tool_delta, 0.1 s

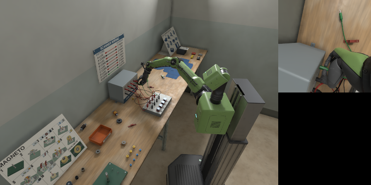R -30 965 1398, -72 40 -57, 22 91 36, 3, tips 18 33 106, 19 59 107, 6 43 70, -10 42 63. Base. Camera 1059, -1 61 79, 100 1 0

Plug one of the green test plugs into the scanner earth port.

R500501500500500500510t500493502i498507501m500501503r500499504 B500500500
